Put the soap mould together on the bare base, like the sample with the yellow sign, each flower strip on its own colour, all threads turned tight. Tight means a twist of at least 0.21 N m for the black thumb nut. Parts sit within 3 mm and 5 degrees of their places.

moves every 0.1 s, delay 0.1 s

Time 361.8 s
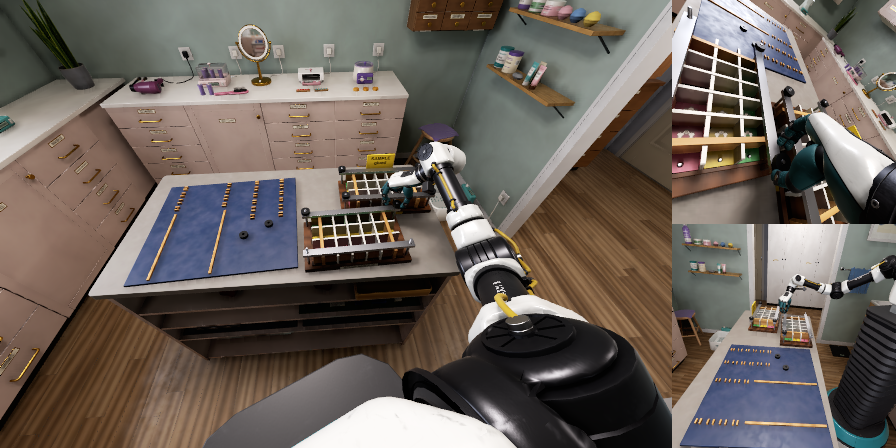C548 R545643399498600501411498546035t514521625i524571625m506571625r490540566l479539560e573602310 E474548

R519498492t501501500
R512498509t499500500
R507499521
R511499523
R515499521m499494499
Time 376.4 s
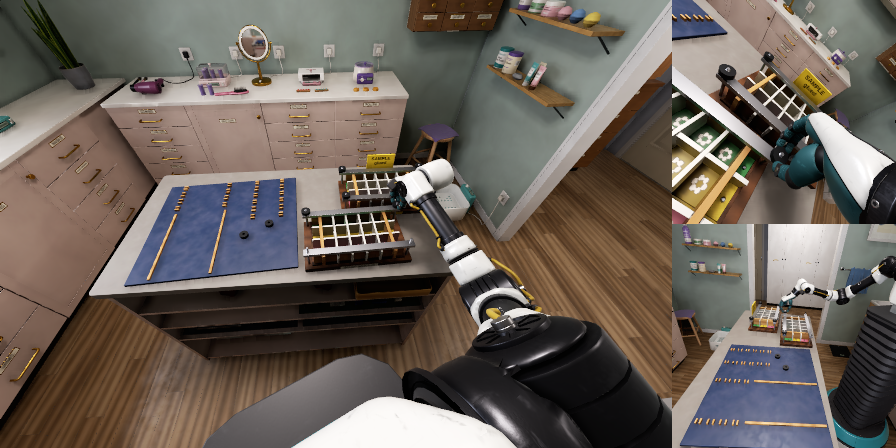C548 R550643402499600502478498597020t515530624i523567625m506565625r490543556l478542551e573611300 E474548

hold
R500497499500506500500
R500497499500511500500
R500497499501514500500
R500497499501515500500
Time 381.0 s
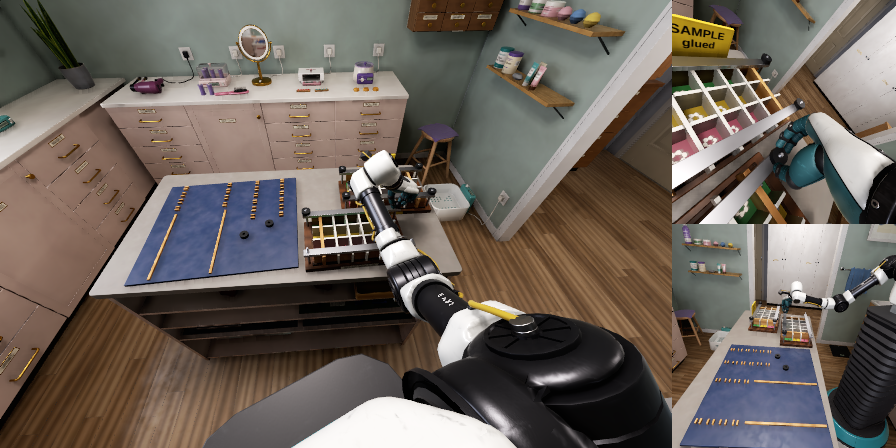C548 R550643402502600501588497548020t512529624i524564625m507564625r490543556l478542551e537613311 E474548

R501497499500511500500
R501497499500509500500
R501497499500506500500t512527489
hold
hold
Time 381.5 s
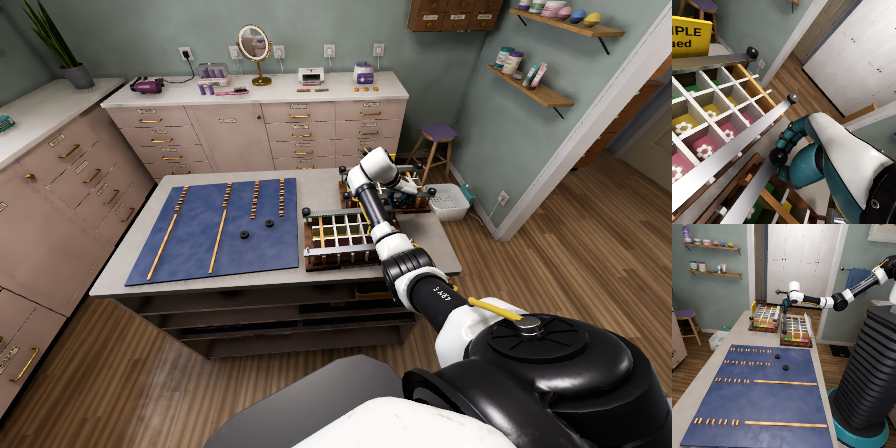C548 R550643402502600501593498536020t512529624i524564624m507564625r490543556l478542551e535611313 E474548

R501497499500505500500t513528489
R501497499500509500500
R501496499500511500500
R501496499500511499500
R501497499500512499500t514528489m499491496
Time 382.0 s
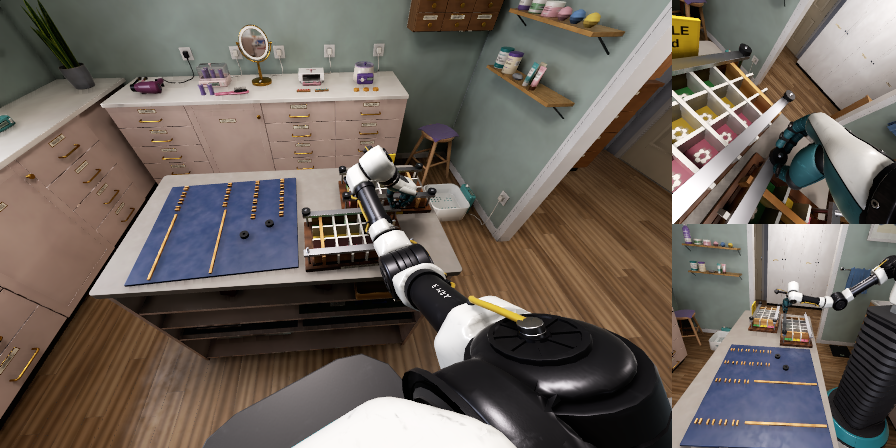C548 R550643402502600500596498527020t512529624i524564624m507564625r490543556l478542551e533608315 E474548

R501497499500512500500
R501497500500512500500
R501496500501511500500t515528489i497488496
R501496499501508500500
hold
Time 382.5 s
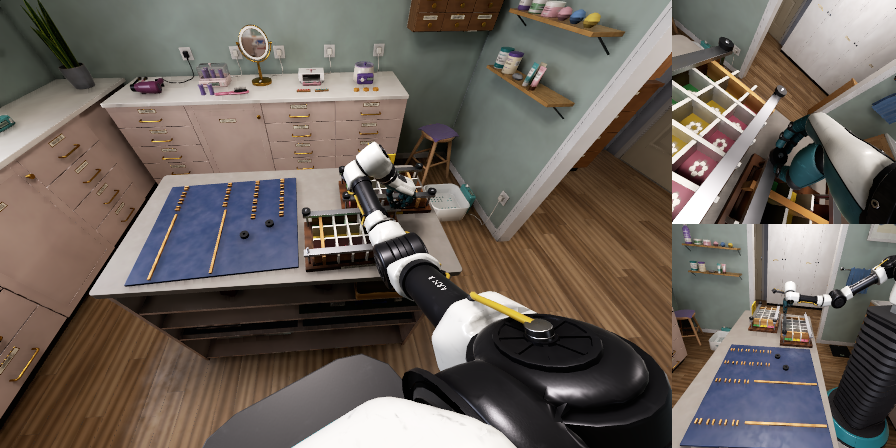C548 R550643402503600500599497511020t512529624i524564624m506564625r490543556l478542551e530604319 E474548

R501497499500502500500t517529489
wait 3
Rt509515496i499494498m500496498
Rt500500499i500499500m500499500
R501497498t500498500i500502500m500502500
Rt501497500i500505500m500504500
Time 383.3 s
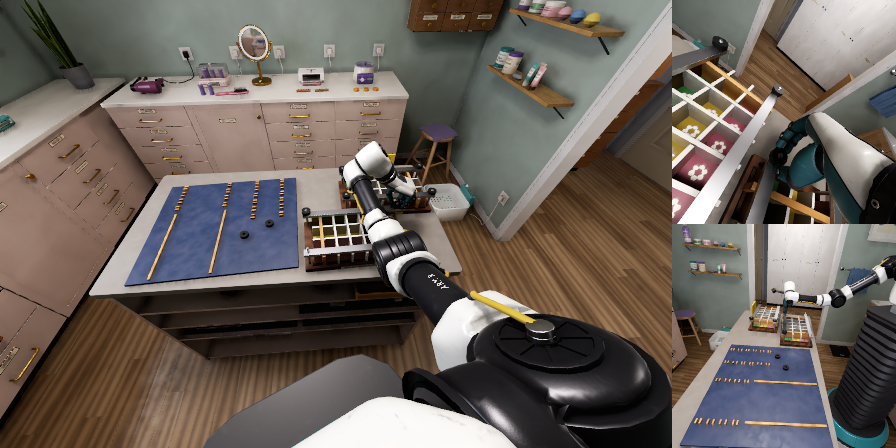C548 R550643402503600501600497509023t511527624i524564625m506564625r490543556l478542551e530604319 E474548

Rt503495500i500508500m500507500r500499502l500499501
Rt504495500i500505501r500500504l501497503
Rt505496500i500502501r500499504l500498504
Rt502500500r500497504l501499506
Rr500497504
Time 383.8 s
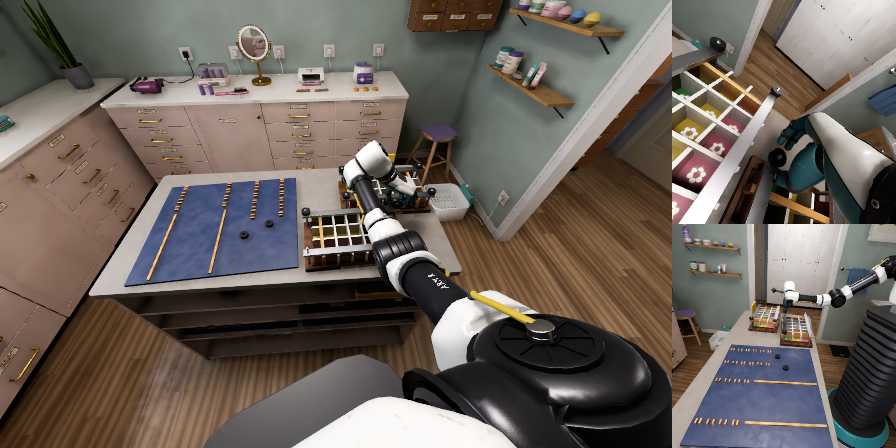C548 R550643402503600501600497508036t515520624i524571625m506571625r490542560l478540554e530604319 E474548

Rr500499505l501500504
Rt500501500
Rr500500502
Rr500500501
hold
R499499498
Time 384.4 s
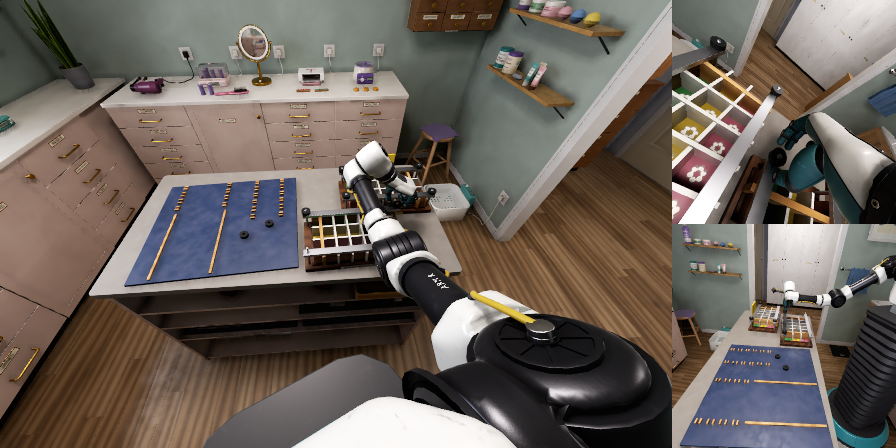C548 R550643402503600500600497508034t515522624i524571625m506571625r490540566l479540559e530604319 E474548

hold
Rl500499501
hold
hold
R498498500500487500500
R497498500500474500500
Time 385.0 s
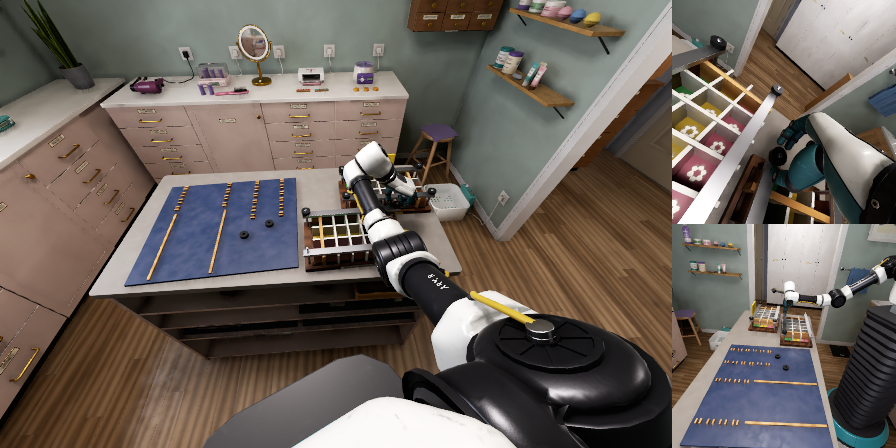C548 R549643402503600500599497512034t515522624i524571625m506571625r490540566l479539560e531605318 E474548

R498498499500466500500
R500497499500465500500
R500497499500465500500
R500498499500467500500t500505500i500494500m500495500
R499498498501478500500t500511500i500489500m500489500
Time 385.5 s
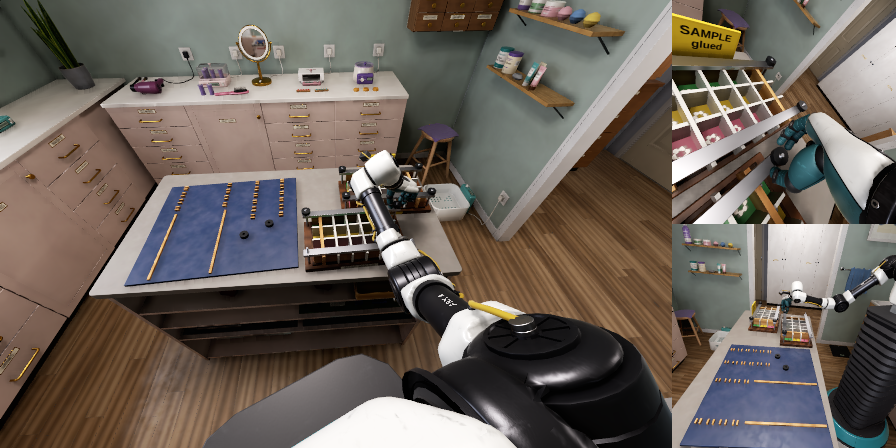C548 R549643402502600501577497563032t515523624i524570626m506570625r490540566l479539560e541615308 E474548

R499498499501490500500t500511501i500494500
Rt500503500i500499500m500501500
Rt500508497i499494498m500496498r500500499l500501499
R499499498500500500500t502519493i498489497m500490496r500500497l501500497
Rt503527490i498484495m499485494l501500497
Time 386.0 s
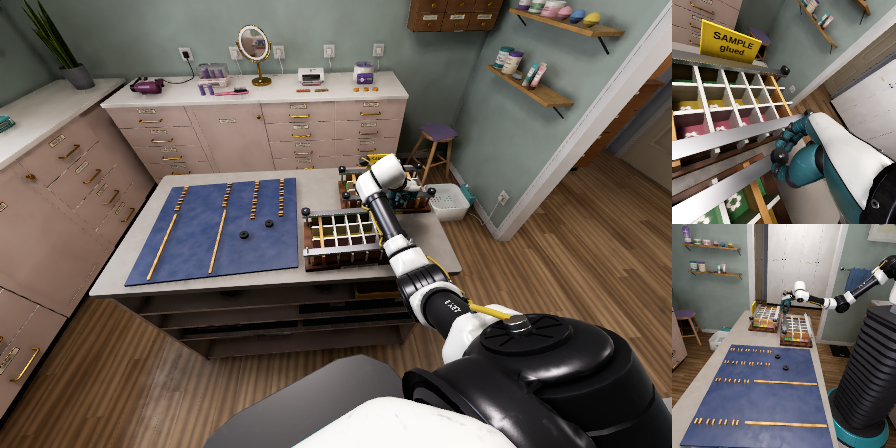C548 R549643402502600502571497570021t515529624i524564626m506566625r490540565l479539559e543616307 E474548

R500498498500504500500t503525490r500500497l501500497
R499498498500508500500t503526490i498485495m499485494r500500497l501500497
R499498499500510500500
R499498499500511500500t503526490r500500497l500500498
R499498498500511500500
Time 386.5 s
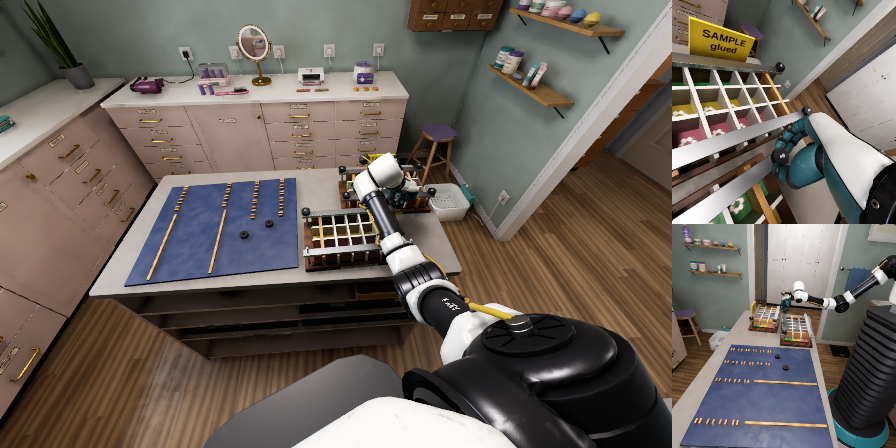C548 R549643402502600502578497562020t513530624i525562625m506566625r490540560l479539554e541615308 E474548

R499498498500511500500t505527490r500501497l500501498
R500498498500511500500
R500498498500511500500t508526490m500483493l500501498
R500498498500511500500
R499498498500511500500t509527490m499483493r499501499l500501499
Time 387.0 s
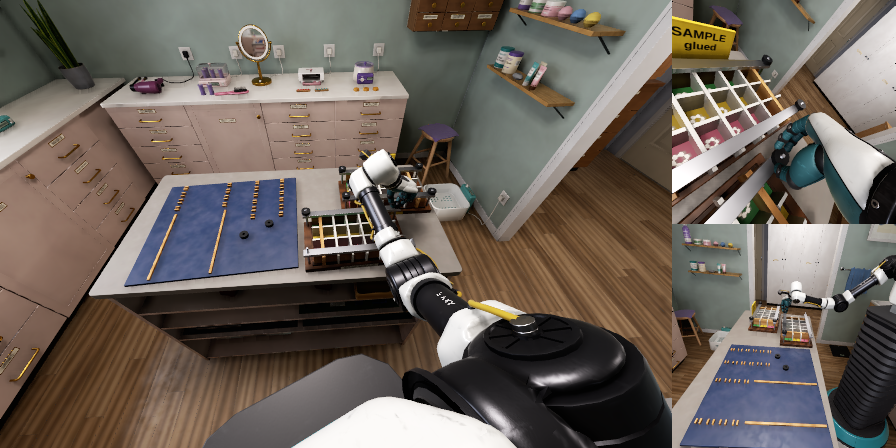C548 R549643402503600502588497548019t511530624i525561625m507567626r490541557l479540552e537613311 E474548

R499498498500512500500
R499498498500512500500t511527490r500501499l500501499
R500498497500512500500
R500498498500511500500t513527490r500502499
hold
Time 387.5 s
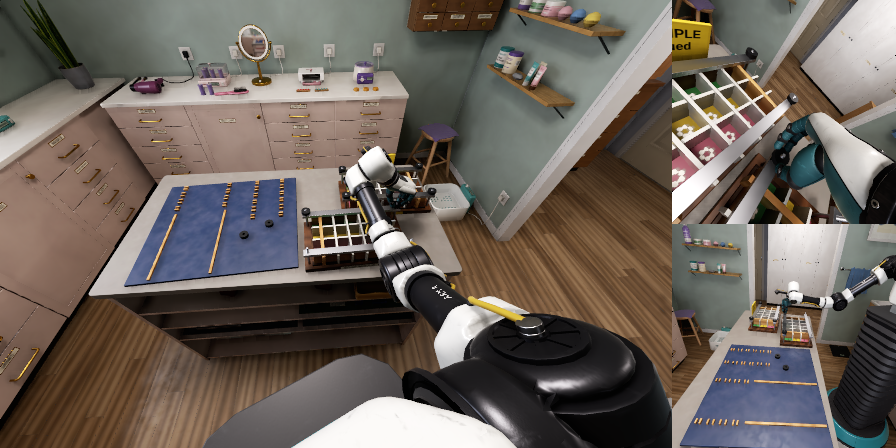C548 R549643402503600501595497532018t509530623i526561625m506566626r490542556l478541551e533609314 E474548

Rt515527489i495487495
hold
Rt516527489m499482492
hold
Rt509514497i498493498m500491497
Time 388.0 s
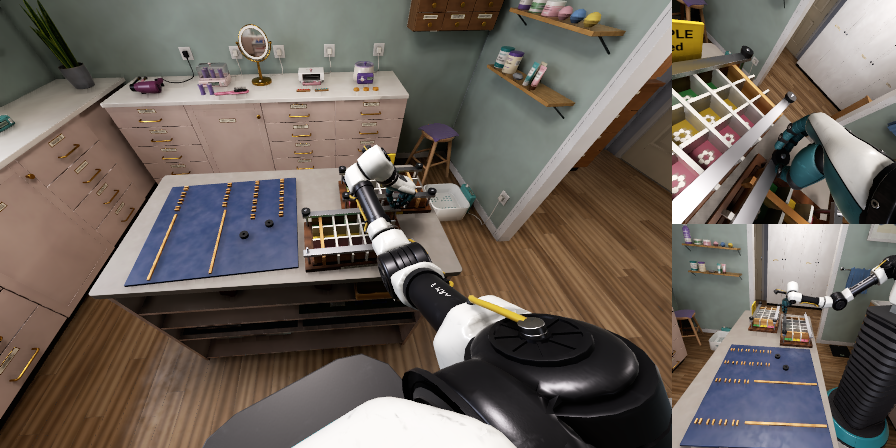C548 R549643403503600501595497530019t510530623i524561625m505566626r490543556l478542551e533609314 E474548

R500498496t499500500i501500500m501500500
Rt499498500i500502500m501502500
Rt500496500i500504500m500504500
Rt502493500i499509500m500506500r500499502l500499501
Rt504494500i498509499m500505499r500496503l501498505
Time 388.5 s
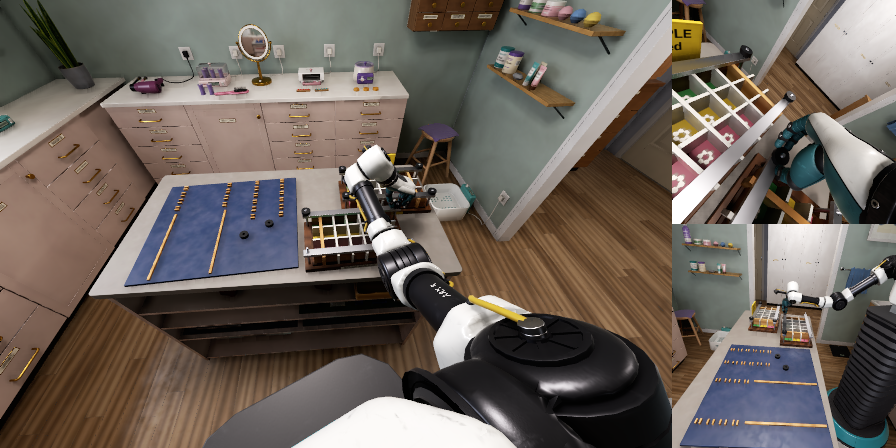C548 R549643402503600501596497529029t510526624i525567626m506571626r490543556l478541551e533609314 E474548

R500498498500501500500t504496500m500500499r500499505l500499504
Rt503499501i499501500r500499503l500499503
Rt502500501r500501505l500499504
Rl501499504
Rr500501503
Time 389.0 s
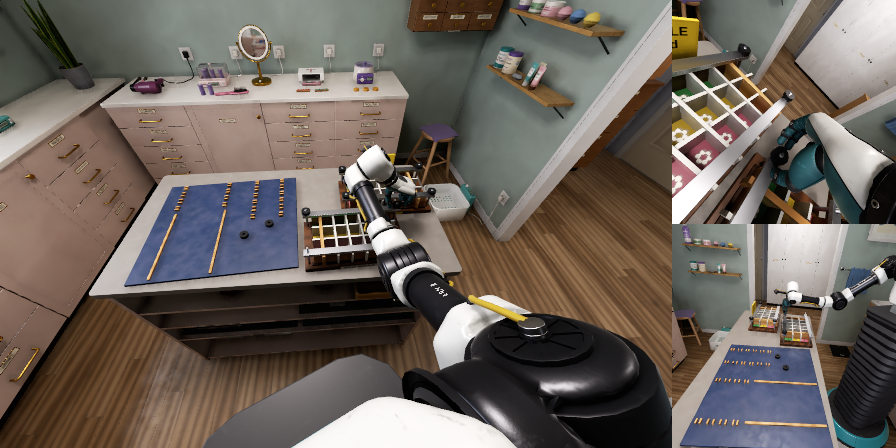C548 R549643402503600501596497528035t514522625i524572625m506572625r490541563l478539558e533608315 E474548

R500496498t501498500i500502500m500502500r500500502
R500488498l500500501
R500479499i500501500
R499473499r500499501
R499475499
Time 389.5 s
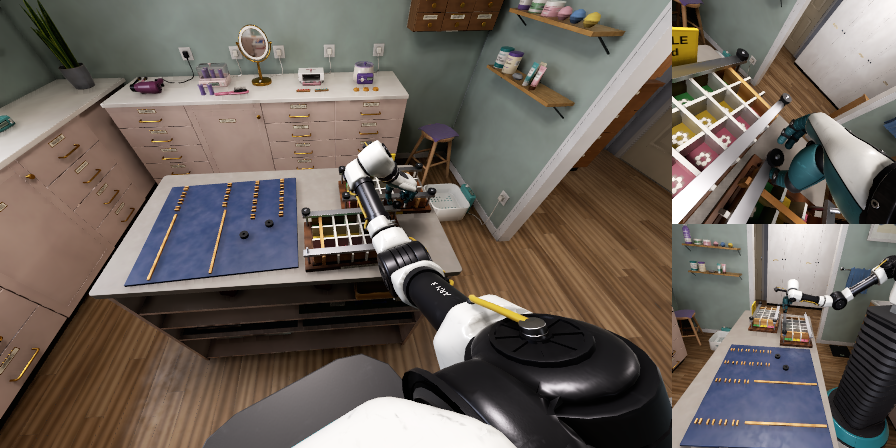C548 R549638402503600501596497528038t515520625i524573625m506574625r490541565l478539559e533608316 E474548

R500483498
R500491499
R500497498
hold
hold
B500501501
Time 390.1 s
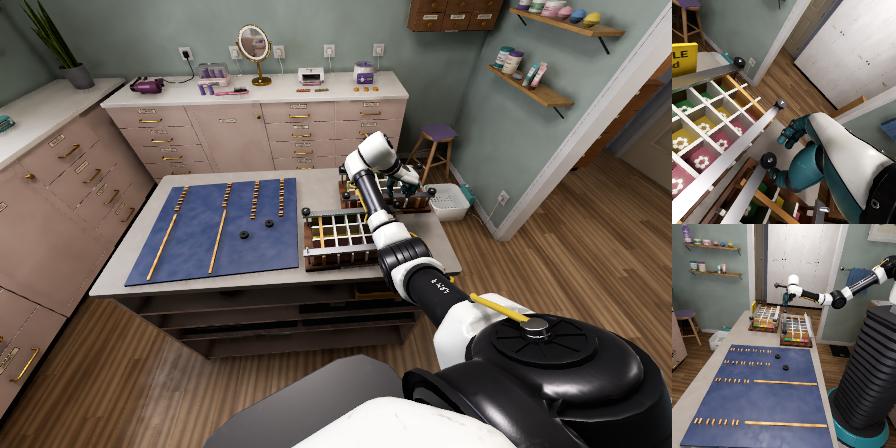C548 R549634402503600501596497528038t515520625i524573625m506574625r490540566l478539560e533607317 E474548

B504509507
B511522518
B516536528
B519542533
B518539531
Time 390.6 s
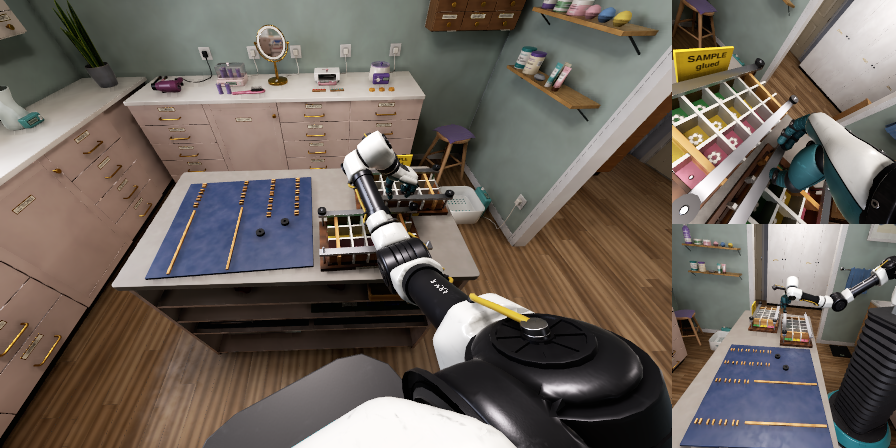C548 R547634402503600501596497528038t515520625i524573625m506574625r490540566l478539560e531607316 E474548

B513527522
hold
hold
hold
hold
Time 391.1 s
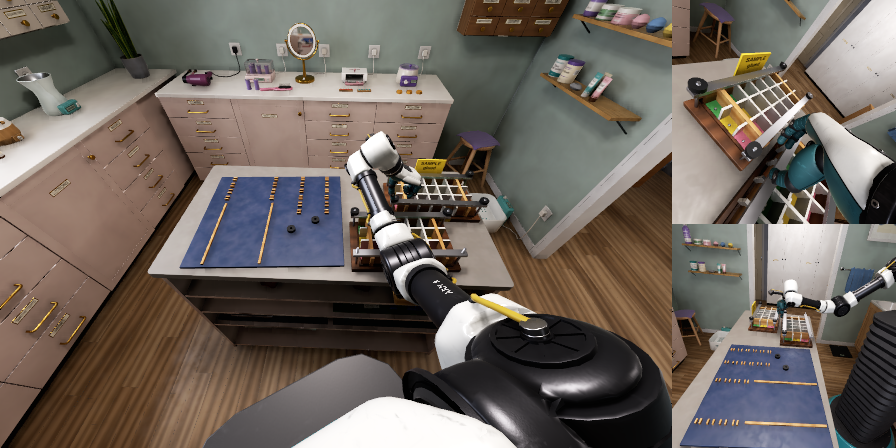C548 R550634402503600501596497528038t515520625i524573625m506574625r490540566l478539560e534607317 E474548

hold
hold
hold
hold
hold
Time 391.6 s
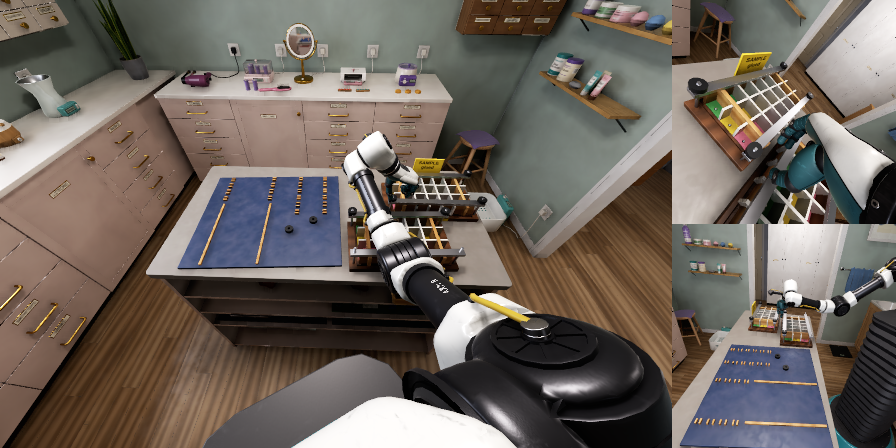C548 R549634402503600501596497528038t515520625i524573625m506574625r490540566l478539560e534607317 E474548

hold
hold
R496498498500496500500
R494498498500491500500
R492498497500485500500
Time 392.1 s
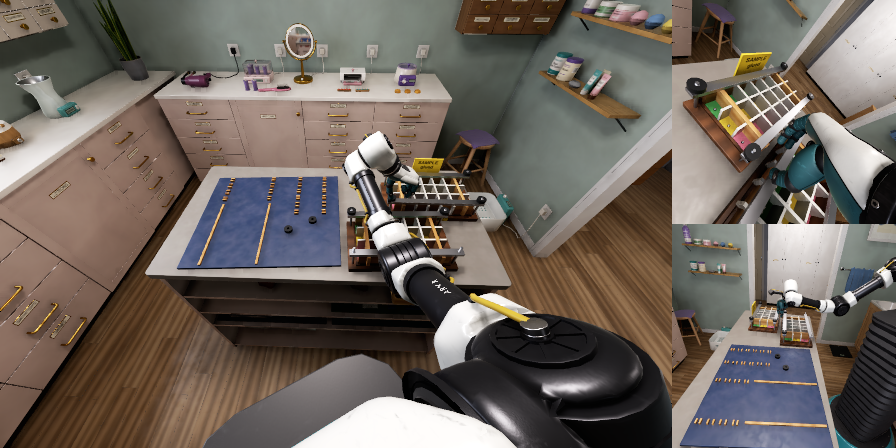C548 R548634402503600501594497533038t515520625i524573625m506574625r490540566l478539560e533608316 E474548

R490497496500480500500
R488498496500476500500
R487498496500474500500
R486498496501472500500
R486498496501472500500
